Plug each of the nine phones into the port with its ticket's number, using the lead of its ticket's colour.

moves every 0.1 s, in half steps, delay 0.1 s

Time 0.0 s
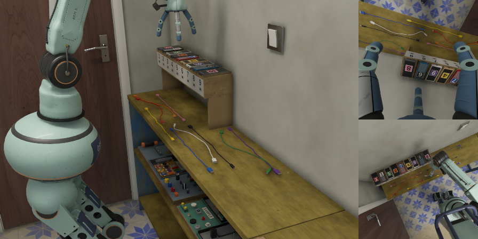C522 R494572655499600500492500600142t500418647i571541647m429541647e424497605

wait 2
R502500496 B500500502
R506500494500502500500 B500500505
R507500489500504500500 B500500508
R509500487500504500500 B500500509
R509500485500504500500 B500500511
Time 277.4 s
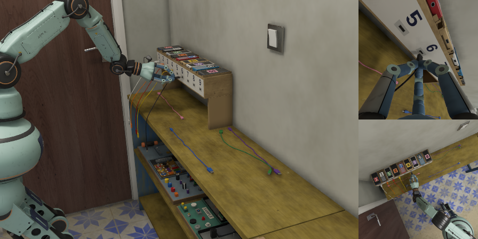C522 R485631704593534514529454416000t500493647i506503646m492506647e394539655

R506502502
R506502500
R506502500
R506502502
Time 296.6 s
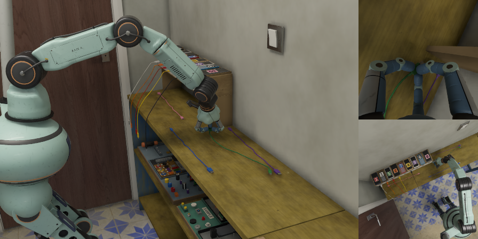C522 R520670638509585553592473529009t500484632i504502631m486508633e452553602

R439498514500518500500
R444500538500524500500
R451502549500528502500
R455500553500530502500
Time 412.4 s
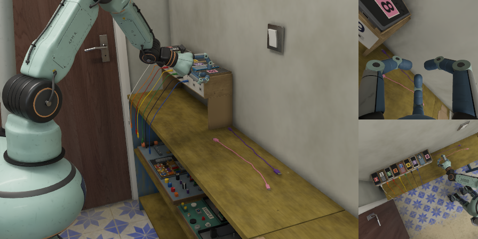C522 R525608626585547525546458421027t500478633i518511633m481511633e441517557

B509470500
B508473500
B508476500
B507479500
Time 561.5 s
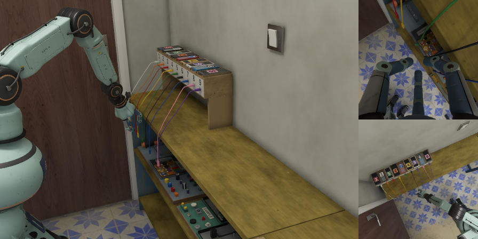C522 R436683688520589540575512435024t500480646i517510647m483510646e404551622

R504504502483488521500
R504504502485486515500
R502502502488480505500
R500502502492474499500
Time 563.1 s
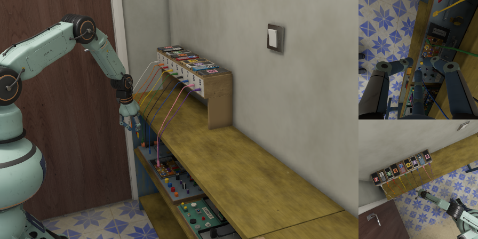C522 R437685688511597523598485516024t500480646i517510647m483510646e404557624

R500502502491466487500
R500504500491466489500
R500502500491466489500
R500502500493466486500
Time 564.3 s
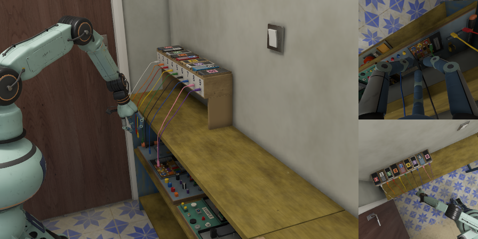C522 R437687689522596517551474582024t500480646i517510647m483510646e401559627

R500502500489466489500
R500502500489466489500
R500502500489466489500
R500504500489466489500
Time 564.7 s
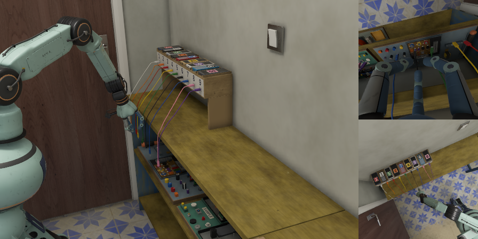C522 R438688689526595515526478594024t500480646i517510647m483510646e400560628

R500504500489468489500
R500502502489468489500
R500502502489466489500
R500502500487466489500
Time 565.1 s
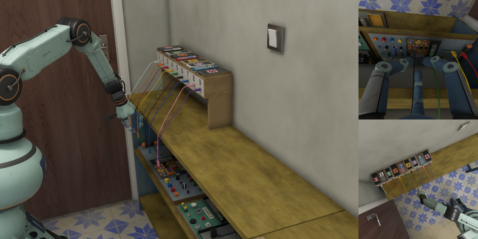C522 R438688689530594515500485599024t500480646i517510647m483510646e398560629

R500502500487466489500
R500502502489468489500
R500504500489468489500
R500504500487466489500
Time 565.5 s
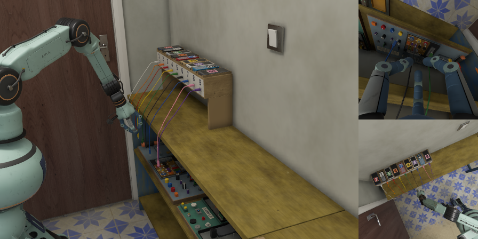C522 R438689689534593514474495596024t500480646i517510647m483510646e397561630

R500502500487466489500
R500502500487466489500
R500504500487466489500
R500504500487468489500
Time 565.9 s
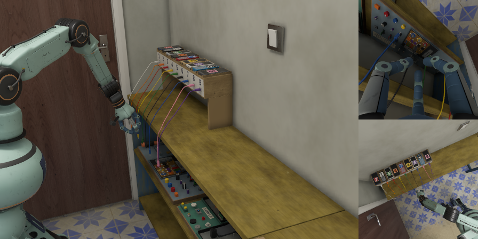C522 R438689689538591515450507586024t500480646i517510647m483510646e397561631

R500502500487468489500
R500502500487470489500
R500504500489474491500
R500502500491480493500
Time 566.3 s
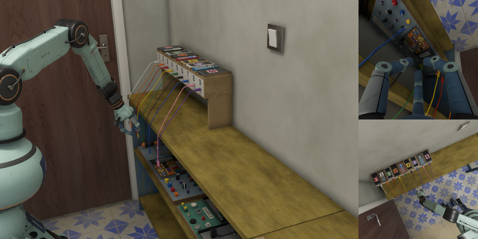C522 R438690689541590516433518572024t500480646i517510647m483510646e396562631

R500502500494486494500
R500500500496492496500
hold
hold
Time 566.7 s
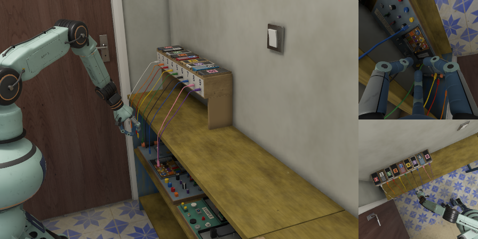C522 R438690689543589516429523566024t500480646i517510647m483510646e395562631

hold
R502508500
R506516502
R510526501500500498500
R516534501
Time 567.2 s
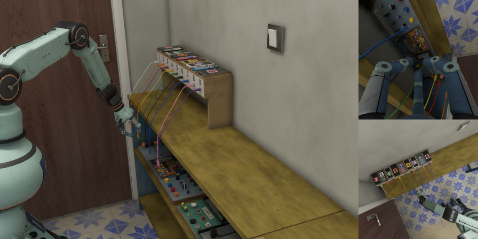C522 R439693689543589516429523566024t500480646i517510647m483510646e396565632

R518542499500500498500
R520544501500500496500
R520538503
R520530505
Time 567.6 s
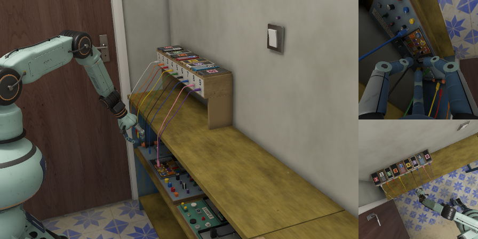C522 R444702689545588515429525566024t500480646i517510647m483510646e398575633

R520518507
R520512507
R516506505
R512502503
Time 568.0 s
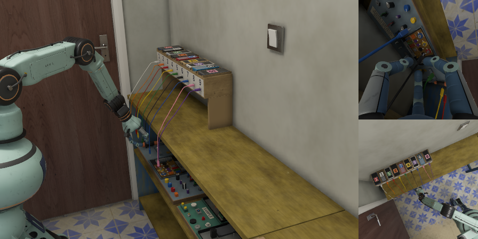C522 R448705690545588515429525566024t500480646i517510647m483510646e399580632

hold
hold
hold
Rt500505500i496498500m504498500
hold
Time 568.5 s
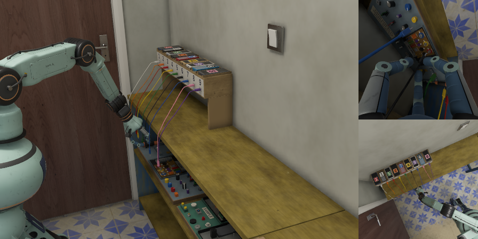C522 R448705690545588515429525566023t500481646i517510647m483510646e400580632

Rt500505500i496498500m504498500
Rt500505500i496497500m504497500
Rt500505500i496497500m504497500
Rt500505500i495497500m504497500
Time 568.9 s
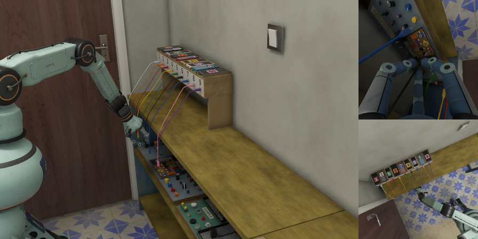C522 R448705690545588515429525566010t500488647i512506647m488507647e400580632

Rt500505500i495498500m504498500
Rt500505500i495498500m504498500
Rt500505500i495497500m504498500
Rt500506500i499499500m505497500
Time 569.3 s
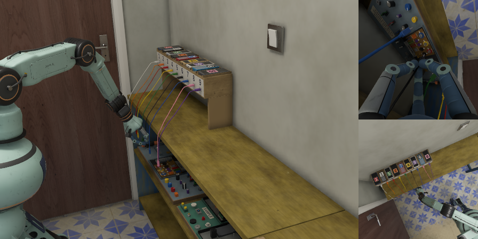C522 R448705690545588515429525566002t500492648i508505648m491506647e400580632

Rt500507499i500499499m506496499
Rt500506498i497498498m503497498
Rt500508496i491495496m508494495
hold
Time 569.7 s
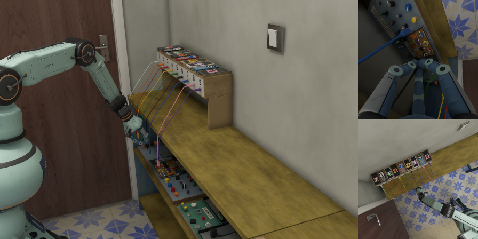C522 R448705690545588515429525566001t500494649i507504647m491507649e400580632

hold
hold
hold
Rt500508496i492496496m509493495
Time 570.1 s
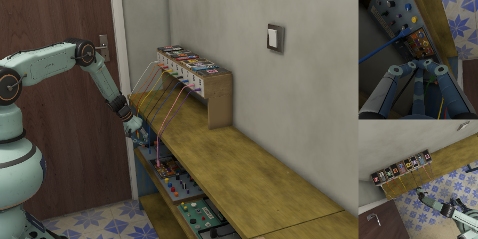C522 R448705690545588515429525566000t500494649i506503648m491507648e400580632

hold
hold
Ri492495496
hold
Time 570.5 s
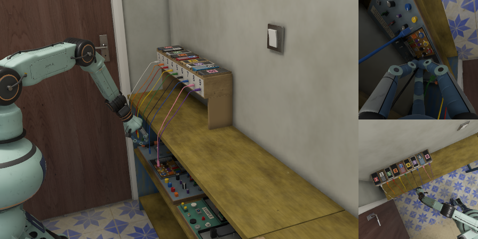C522 R448705690545588515429525566000t500494649i506503648m491507648e400580632

hold
R500500500t500510495i490495495m511492494
R498496500
R498492500
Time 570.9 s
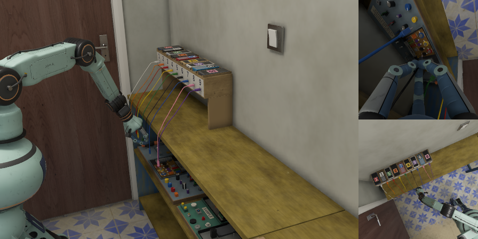C522 R448705690545588515429525566000t500494649i505503648m491506649e400580632

R496488498
R494480498
R494476498
R496484498
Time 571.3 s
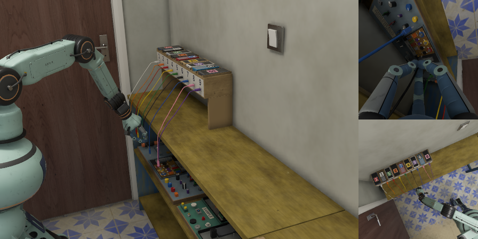C522 R447701690545588515429525566000t500494649i505503648m491506649e399575632

hold
hold
hold
R498492498502502502500
R494482496504504504500
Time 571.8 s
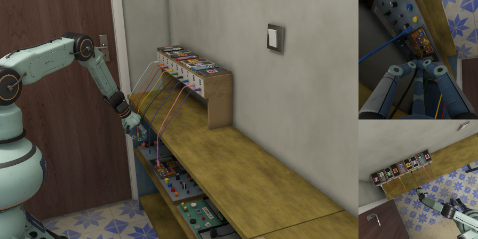C522 R447700690545588515429525566000t500494649i505503648m491506649e399574632

R487468493507508508500
R479456491509512511500
R475446490513516517500
R473438488515522519500
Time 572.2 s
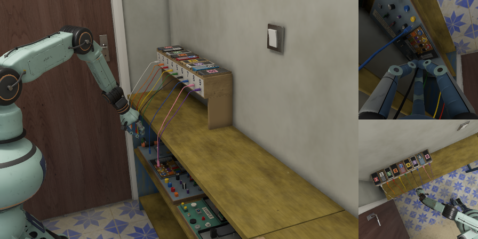C522 R443692689540590518433516572000t500494649i505503648m491506649e399563629

R477438485515526519500
R481444485515528519500
R487456487513528517500
R491462489511530515500
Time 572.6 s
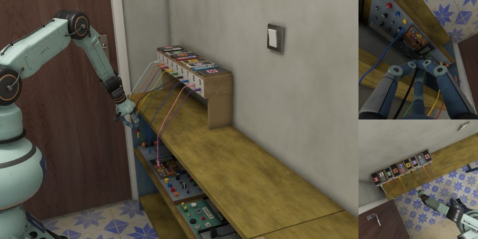C522 R439680686532592522448498585000t500494649i505503648m491506649e399549625

R497470490511532513500
R499472488511532513500
R501472488515528513500
R503470486517522513500
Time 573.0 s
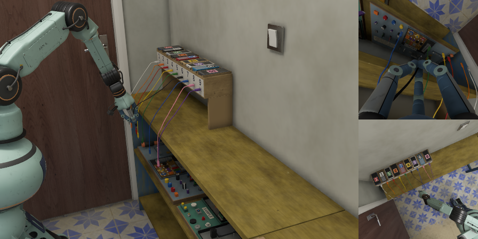C522 R438673684528593523469486594000t500494649i505503648m491506649e399543621

R503464484523516515500
R501460482527512514500
R503460480529508512500
R501460480529506512500
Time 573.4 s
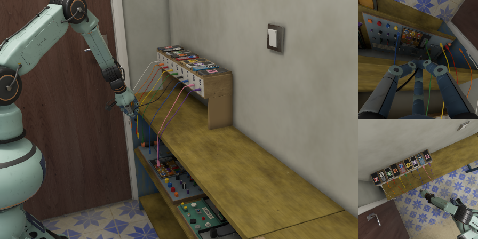C522 R438665681522590536483467593000t500494649i505503648m492506649e402534613

R501462480527510512500
R499466482523516513500
R499470484519522515500
R499472488515528515500
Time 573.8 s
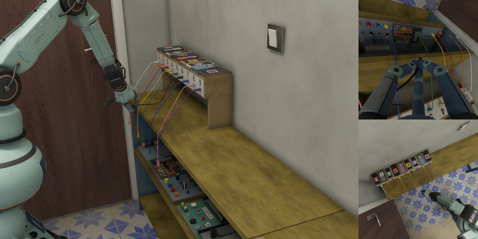C522 R439656677519584551496449586000t500494649i505503648m492506649e403528606

R499472490511530515500
R501472490511530515500
R505474490513530513500
R507472489515530511500
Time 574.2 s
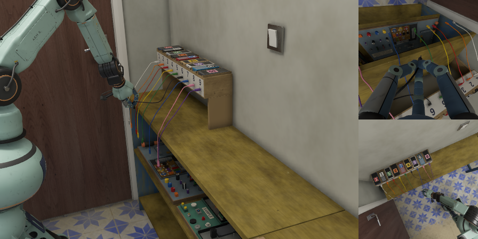C522 R439650675522581554520442579000t500494649i505503648m492506649e401523603

R511470489517530511500
R515468489521528511500
R517466489523528509500
R517466489525528508500
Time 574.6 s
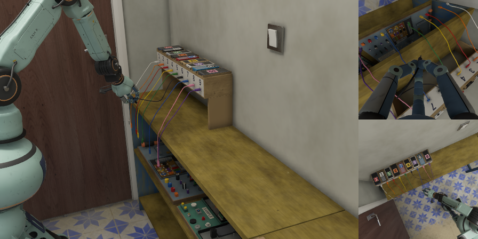C522 R442643673528575560541434563000t500494649i505503648m492506649e400519599

R517466491524528506500
R517466491524528506500
R517468491523528509500
R519466491525528508500
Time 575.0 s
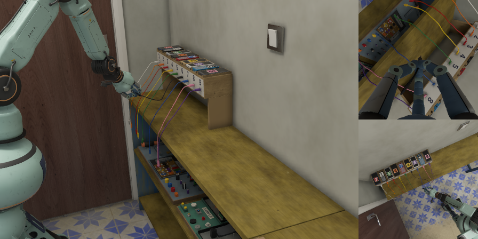C522 R446636671538566565556428540000t500494649i505503648m492506649e399516596

R517466491524526506500
R517466491524528506500
R517466491525528508500
R520466493525528508500
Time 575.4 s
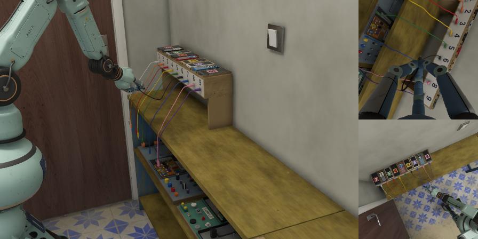C522 R450628669548556567566426514000t500494649i505503648m492506649e397514594

R520468493522528507500
R520470493522528507500
R522472493524528504500i491495494
R526474492524528504500
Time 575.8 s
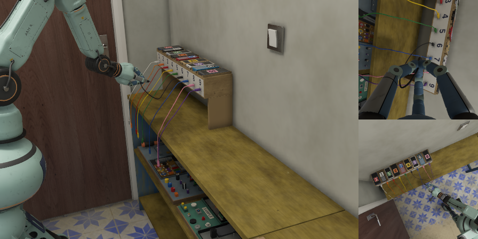C522 R455621667559547565570430487000t500494649i505503648m492506649e396513594

R532480494524528502500
R538484495526528500500
R544490497524528498500
R546492497524528498500
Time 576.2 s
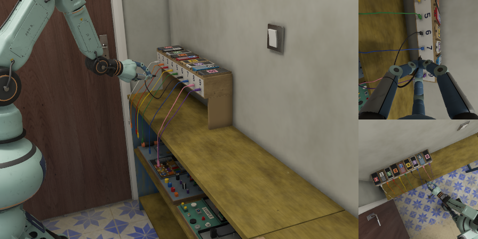C522 R463616666572537559566436460000t500494649i505503647m492506649e397515596

R548494497526528498500
R550496497524528496500
R550496499522524497500
R548496501520522499500
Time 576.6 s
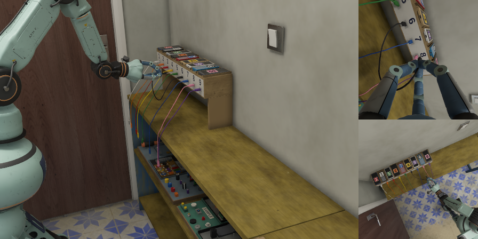C522 R474615665584525549554444437000t500494649i505503647m492506649e401521601

R546498505516518499500
R547502509512512497500
R547504513506506498500
R543504513502504500500
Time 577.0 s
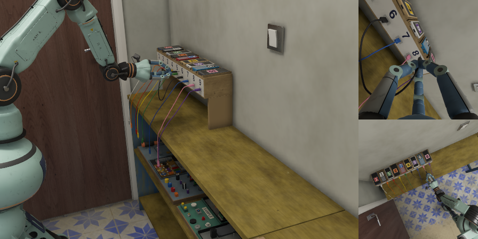C522 R484615666589520541545451426000t500494649i505503647m492506649e404527604

R535504512
R527504510
R521504509
R514502505
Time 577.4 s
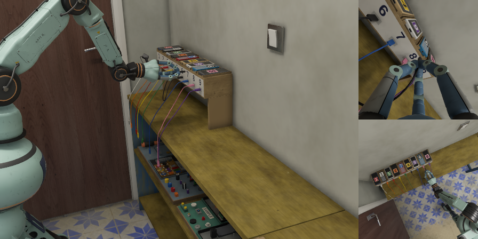C522 R492616668589520540544451425000t500494649i505503647m492506649e407530605

hold
hold
hold
R502500502
R504500504502500498500
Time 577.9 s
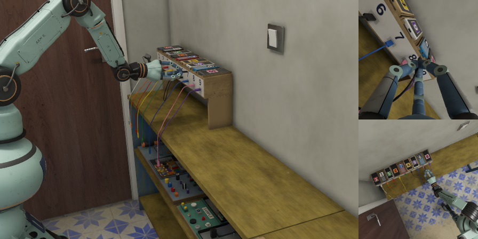C522 R493616669589520540545451425000t500494649i505503647m492506649e407530605

R504500504502502496500
R506500504502502494500
R508500505501502492500
R508500505501504492500
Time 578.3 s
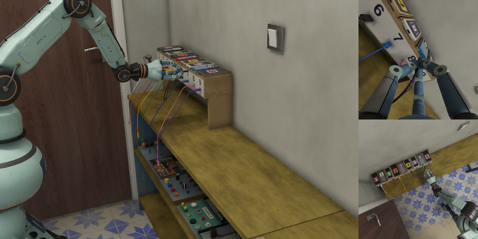C522 R494616670590516540542451424000t500494649i505503647m492506649e408533606

R508500505502504494500
R506502504
R506502502502500498500
R506500500
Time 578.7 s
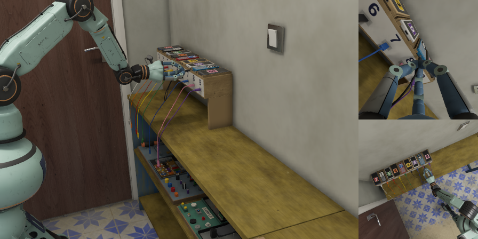C522 R496616670592512538539450423000t500494649i505503647m492506649e409535608

R506502500
R506502502
R506502502
R506500502
